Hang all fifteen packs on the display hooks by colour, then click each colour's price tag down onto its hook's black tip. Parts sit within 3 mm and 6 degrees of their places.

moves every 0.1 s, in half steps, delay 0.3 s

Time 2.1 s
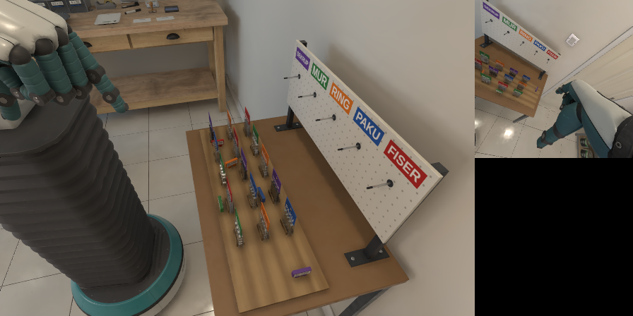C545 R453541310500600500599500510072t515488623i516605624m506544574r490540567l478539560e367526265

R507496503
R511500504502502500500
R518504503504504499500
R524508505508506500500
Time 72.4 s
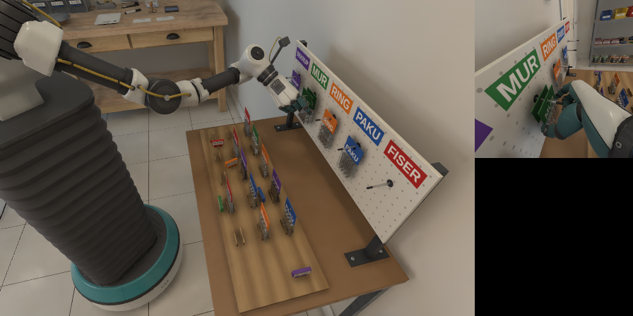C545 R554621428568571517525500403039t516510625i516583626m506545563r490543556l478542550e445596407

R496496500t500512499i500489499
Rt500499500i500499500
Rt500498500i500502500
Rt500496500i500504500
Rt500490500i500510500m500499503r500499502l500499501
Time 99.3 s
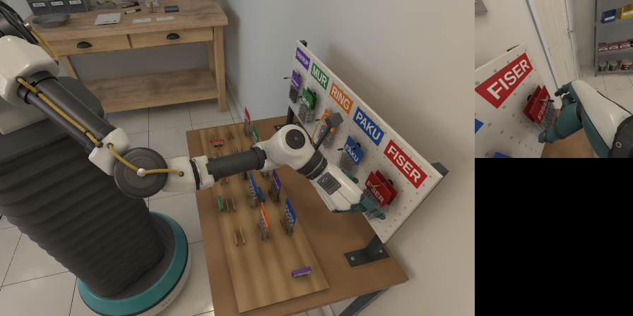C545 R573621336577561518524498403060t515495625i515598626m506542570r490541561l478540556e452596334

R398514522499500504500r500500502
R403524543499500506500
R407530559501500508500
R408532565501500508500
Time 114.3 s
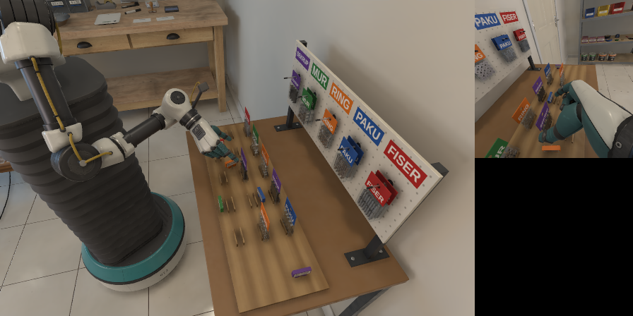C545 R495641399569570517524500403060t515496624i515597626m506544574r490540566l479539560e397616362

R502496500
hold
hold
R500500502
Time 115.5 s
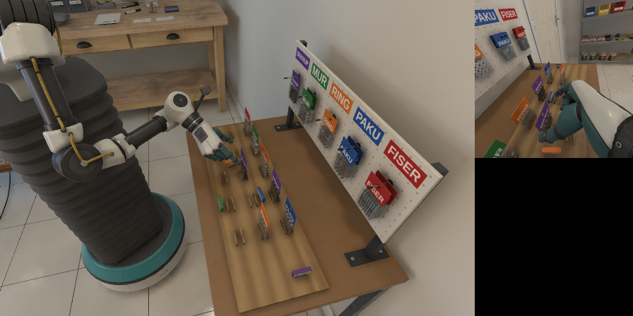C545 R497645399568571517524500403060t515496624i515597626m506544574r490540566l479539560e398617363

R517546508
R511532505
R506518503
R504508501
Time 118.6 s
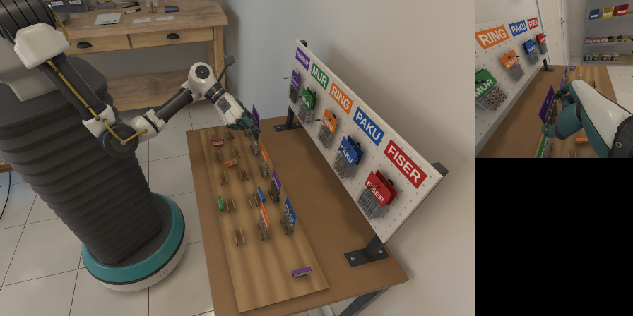C545 R515630420568571517523500403038t515511625i515584626m506544563r490542557l478541551e413621389

R549474592
R542476583
R533478568
R528482555
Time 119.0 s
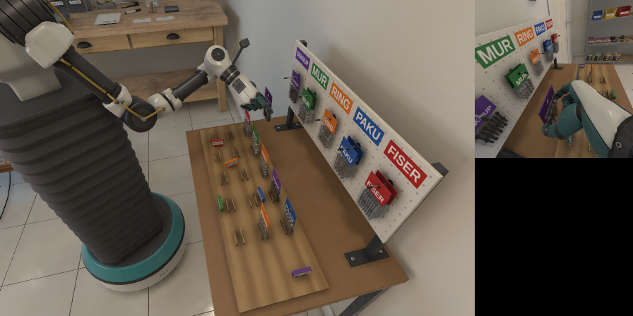C545 R526625439568571516523500403039t515511625i515584626m506545563r490542556l478541551e421617413

R519486538
R512490527
R504492516
R501492510
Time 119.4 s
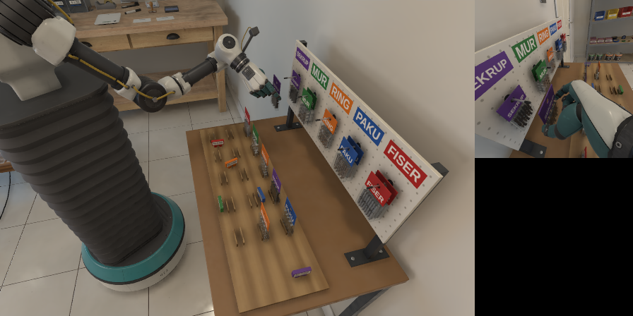C545 R533622453568571516523500403039t515511625i515584626m506545563r490543556l478541551e428609428

hold
hold
hold
hold
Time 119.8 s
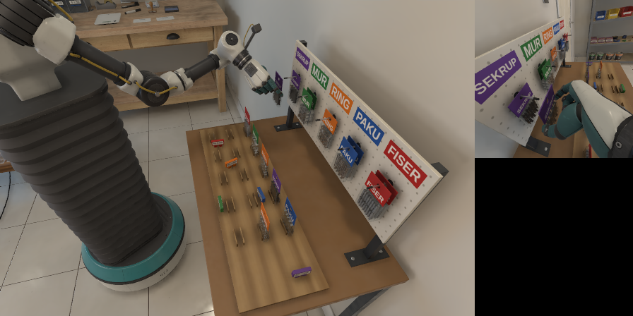C545 R535621456569571517523500403039t515511625i515584626m506545563r490543556l478541551e430606431

hold
R495496497
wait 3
R505494503
R513494506
R521494507
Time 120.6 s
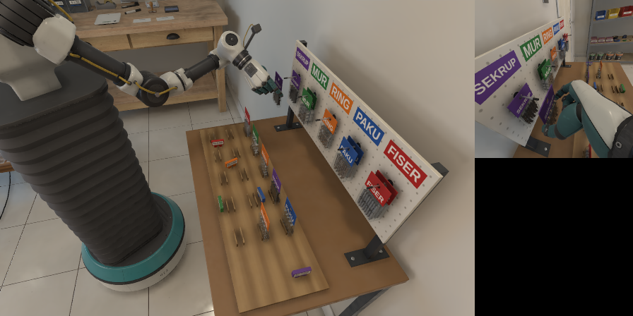C545 R535621455569571517524500403039t515511625i515584626m506545563r490543556l478541551e429606431

R525496507
R529494508
R532494510
R530494510
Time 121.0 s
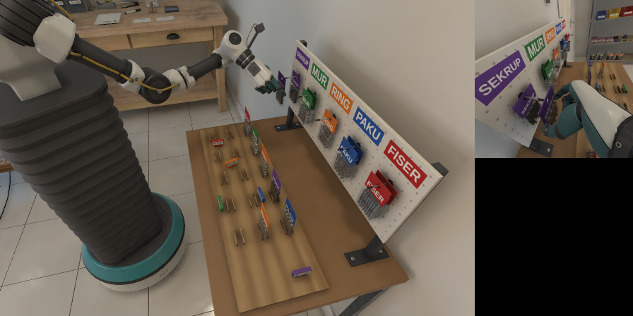C545 R538621456569571517523500403039t515511625i515584626m506545563r490543556l478541551e432604433

R525496507
R517498504t503522497
R506500501
R500500500
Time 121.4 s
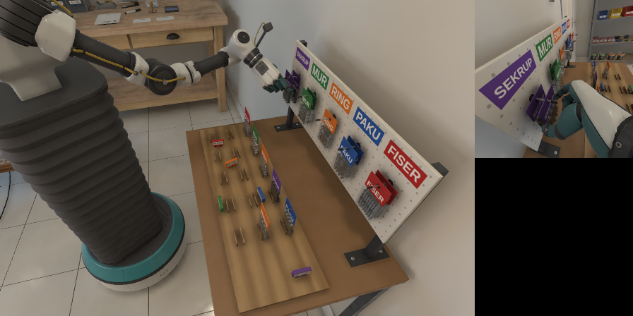C545 R545621458569571516523500403039t515511625i515584626m506545563r490543556l478541551e436598435

R498496500
hold
hold
hold
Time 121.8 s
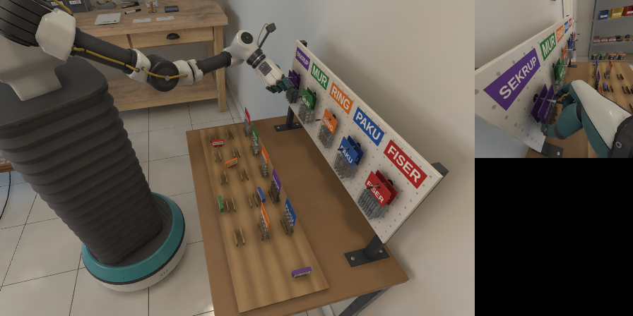C545 R547621459569571517523500403039t516511625i515584626m506545563r490543556l478541551e438595436

R496498501t500511499i500488499
Rt499500500i500499500
Rt500498500i500502500
Rt500496500i500504500
Rt500490500i500510500m500499503r500499502l500499502
R496496499t500486500i500514500m500499507r500497503l500499504
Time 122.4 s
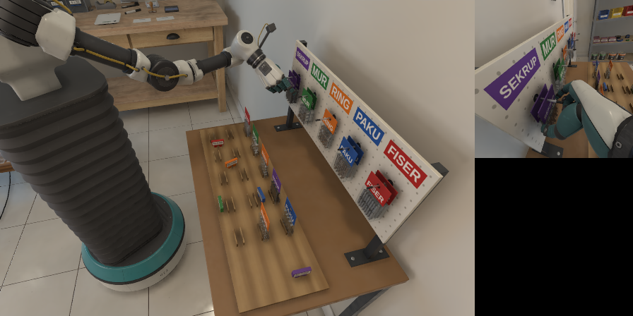C545 R547622459569571517524500403040t516510624i515584625m506545563r490543556l478541551e438595437

R485496496t499490500i500509500m500499509r500498506l500499503
R471494494r500499504l501499505
R446494489m500500505r500500503l501499504
R425496480t500501500r500500502l501499504
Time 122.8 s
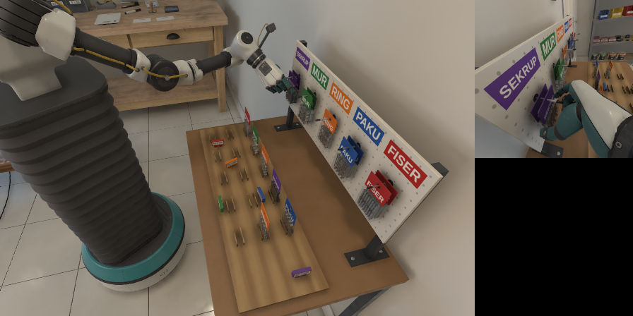C545 R547622459569571517524500403054t515500625i515595626m506544566r490541558l478541553e438595437

R405508468r500500502l500500502
R399518457m500500501r500500502l500500502
R408536444500500500500r500500502
R420550432r500500502
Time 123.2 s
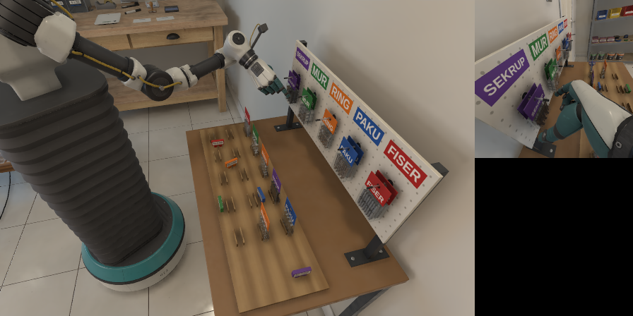C545 R538621456569571517524500403060t515496625i515598626m506543573r490540563l479539558e432604433

R432558429
R440554433
R450546444
R460536455
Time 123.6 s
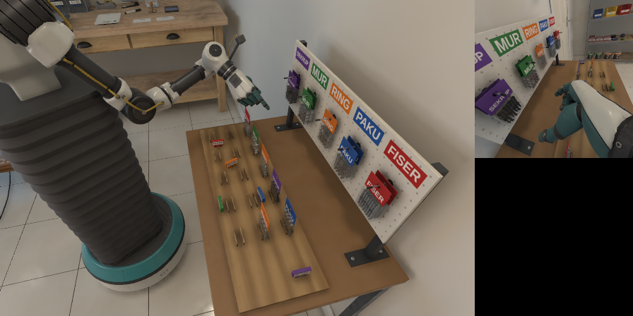C545 R520628446568571517524501403059t515496625i515598626m506543574r490540565l478539560e417617420

R469526468
R479518479
R486510488
R491506493
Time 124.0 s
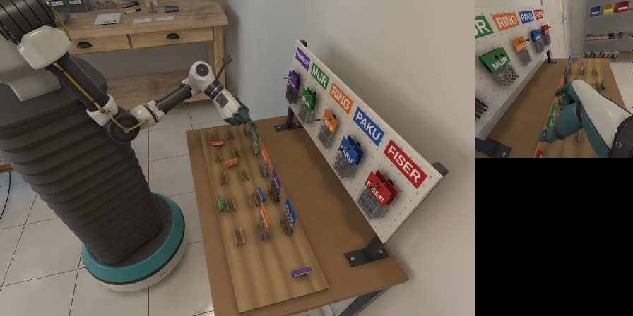C545 R510638434568571517524501403059t515496625i515598626m506543574r490540566l478539560e407623407

hold
hold
hold
hold
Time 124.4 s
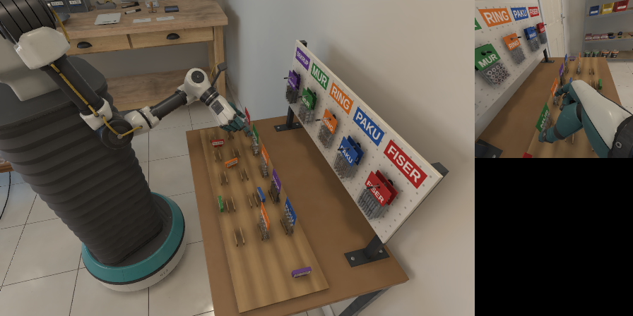C545 R507641431569571517524501403059t515496625i515598626m506543574r490540566l478539560e404624403

hold
R500496502
hold
hold
R498498502
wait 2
R502506502
R506520503
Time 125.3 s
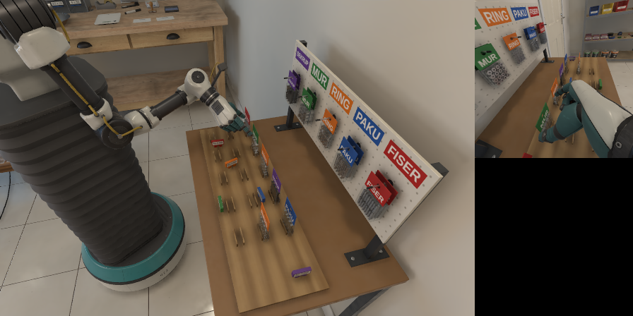C545 R507642431568571517524500403059t515496625i515598626m506543574r490540566l478539560e404624403

R517542504
R523558507
R525564507
R523558507
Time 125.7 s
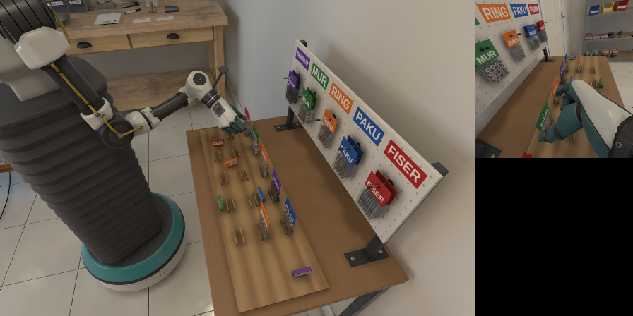C545 R508645431568571517524500403059t515496625i515598626m506543574r490540566l478539560e404624403

R517542506
R511530505
R505518503
R502508502
